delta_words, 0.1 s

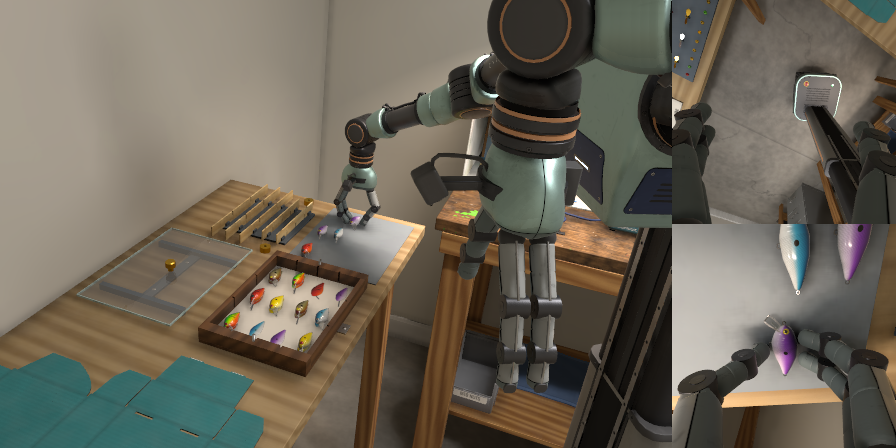R 100 745 1467, 0 100 0, -92 0 39, 26, tips 0 -22 145, 12 21 147, -12 21 147. L 150 303 440, 0 100 0, -9 0 100, 126, tips 0 75 145, 12 -74 147, -12 -74 147. Base. Camera 763, 3 46 89, 100 -7 0

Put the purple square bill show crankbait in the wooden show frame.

R right 0 close 9t500505500i500495500m500494500 L right 0 tipaway 0 B500500500
